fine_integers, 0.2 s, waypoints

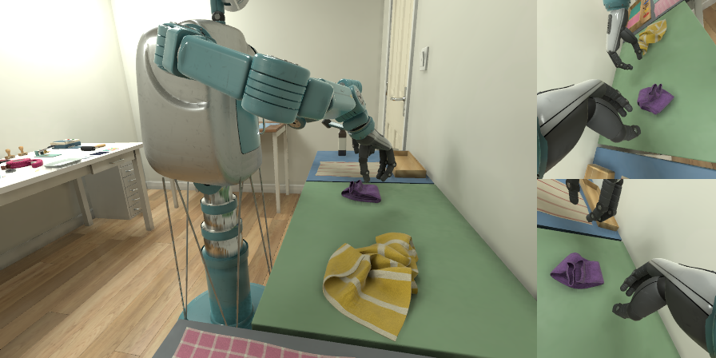R 495 -75 882, -1 -1 -100, 83 56 -2, 28, tips 15 25 125, 21 68 125, 4 69 126. L 472 122 906, -1 0 -100, -55 84 1, 31, tips 15 -24 124, 21 -69 125, 4 -70 125. Base. Camera 413 -872 1132, -24 92 -30, 97 24 -6
49539,-7498,88233,-14779,-27664,236,2803,1531,2535,12467,2125,6820,12522,410,6855,12566,47162,12198,90623,8932,-30075,-67,3053,1519,-2401,12447,2120,-6950,12538,400,-6958,12513,0,0,0

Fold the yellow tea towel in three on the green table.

51593,-9958,88133,-12568,-28750,241,2826,1503,2453,12397,2123,6841,12526,411,6914,12486,48570,7966,89823,8670,-30152,-68,3062,1516,-2412,12448,2124,-6956,12536,404,-6964,12565,-2,-1,0
